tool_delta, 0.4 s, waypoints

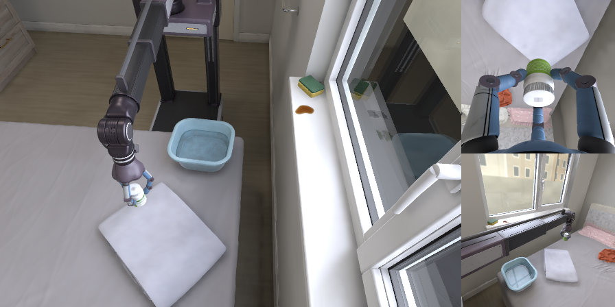R -290 784 440, 0 98 -20, 87 -10 -48, 43, tips 0 -29 147, 26 16 146, -26 14 146. Camera 1198, 1 79 61, 100 -2 0

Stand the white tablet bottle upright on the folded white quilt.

R508495547500500500485t500510496i487492494m511495497
